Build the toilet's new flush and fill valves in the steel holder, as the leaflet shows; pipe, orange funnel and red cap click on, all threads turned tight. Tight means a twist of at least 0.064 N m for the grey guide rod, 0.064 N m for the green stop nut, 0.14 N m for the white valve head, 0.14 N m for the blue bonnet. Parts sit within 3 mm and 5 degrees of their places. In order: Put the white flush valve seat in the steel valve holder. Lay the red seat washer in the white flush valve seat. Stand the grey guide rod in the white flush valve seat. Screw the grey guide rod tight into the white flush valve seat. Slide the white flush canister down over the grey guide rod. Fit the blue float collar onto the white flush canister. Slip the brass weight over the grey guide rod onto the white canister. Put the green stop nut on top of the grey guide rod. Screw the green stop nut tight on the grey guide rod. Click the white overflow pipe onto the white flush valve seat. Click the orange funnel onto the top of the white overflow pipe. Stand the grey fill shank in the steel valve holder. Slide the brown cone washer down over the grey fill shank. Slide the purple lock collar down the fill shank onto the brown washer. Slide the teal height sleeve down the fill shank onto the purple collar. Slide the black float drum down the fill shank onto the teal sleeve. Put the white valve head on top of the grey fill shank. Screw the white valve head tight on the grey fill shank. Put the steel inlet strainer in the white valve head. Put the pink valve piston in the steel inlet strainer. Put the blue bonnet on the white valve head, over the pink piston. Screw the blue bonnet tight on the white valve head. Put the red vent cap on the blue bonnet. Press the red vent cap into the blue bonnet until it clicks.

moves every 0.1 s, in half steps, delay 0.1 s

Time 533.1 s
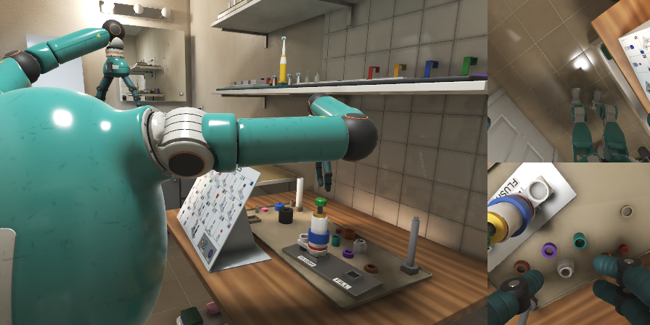C512 R561562478513599498507501600040t500470646i512528647m488528647e554517405 L388504525501600500598499482126t500575645i512426647m488426647e337479483

hold
hold
hold
B503502505
B512508519
B522516537
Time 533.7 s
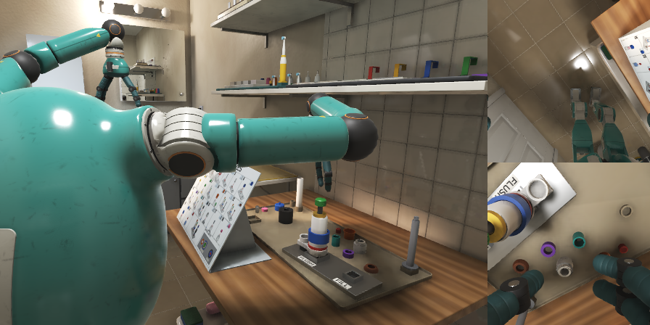C512 R558562482513599500505500600040t500470646i512528647m488528647e553517410 L385503525500600501599500484126t500575645i512426647m488426647e334479483

B529522550
B531524552
B527520544
B517512528
hold
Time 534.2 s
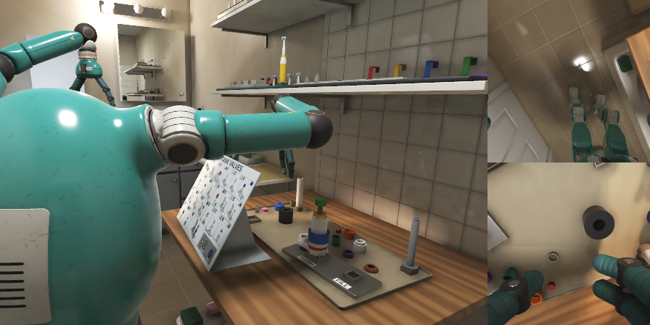C512 R533562521513599501489501599040t500470646i512528647m488528647e540517448 L355504537501600500600499500126t500575645i512426647m488426647e312480484

hold
hold
hold
hold
hold
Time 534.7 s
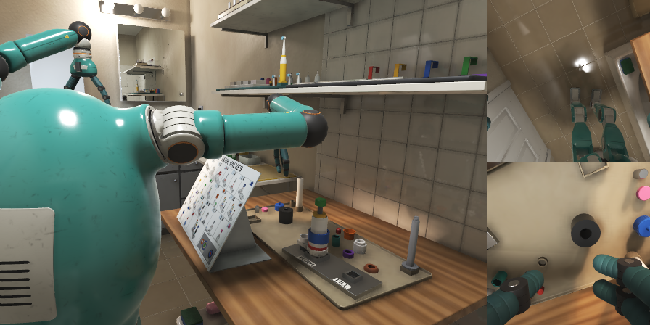C512 R533562521513599501488500599040t500470646i512528647m488528647e540517448 L355504535501600501600499501126t500575645i512426647m488426647e312480484

hold
hold
hold
hold
R510514521500488497500t500502499i500498499m500499499
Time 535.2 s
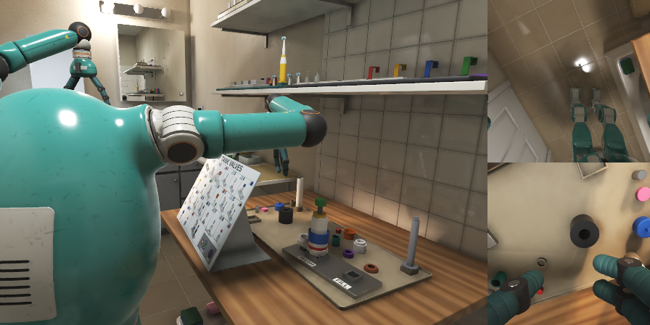C512 R533562521513599501488500599040t500470646i512528647m488528647e540517448 L355504535501600501600499501126t500575645i512426647m488426647e312480484

R521528541500474497500t500506498i500495498m500496499
R533534558501460496500t500503499i500497499m500498500
R541530569501450493500t500505499i500496499m500496499
R547524572503446491500t500499501i500501501m500501501
R550520575506444491500t500498501i500502501
